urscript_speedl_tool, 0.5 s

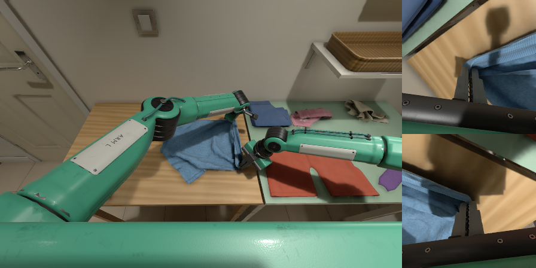R 181 653 320, -35 94 -1, 52 19 -84, 2. L 171 657 601, 7 92 38, -65 33 -68, 3. Base. Head 0 53. Camera 693, 0 80 60, 100 0 0

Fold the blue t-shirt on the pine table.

speedl(in_tool([0.017, 0.003, 0.024, 0.00, 0.00, 0.00]), a=5) # right
rq_move(222) # right
speedl(in_tool([0.011, 0.009, 0.019, -0.01, 0.00, 0.00]), a=5) # left
rq_move(222) # left
set_base([0.000, 0.000, 0.000])
set_head([0.00, 0.00])
